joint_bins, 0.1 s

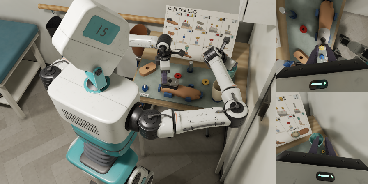R joints 92 58 -91 99 -130 70 68, 644 -375 205, 67 -24 -70, -34 -94 0, 26. L joints 86 -5 -84 69 -96 94 16, 460 -86 118, 0 0 -100, -84 -54 0, 32. Torso joints 374. Base. Camera -400 -527 1285, 49 35 -80, 51 -86 -7

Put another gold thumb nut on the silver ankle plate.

128 128 128 128 128 128 128 51 128 128 128 128 128 128 128 63 128 128 128 128
